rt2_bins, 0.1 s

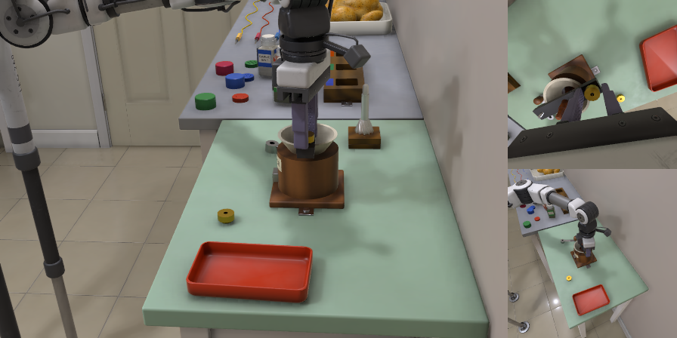R 728 -336 130, 0 0 -100, -40 -91 0, 34. Camera 637 -1213 512, 1 90 -44, 100 -4 -5

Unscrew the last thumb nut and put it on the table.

0 128 128 128 128 128 128 175
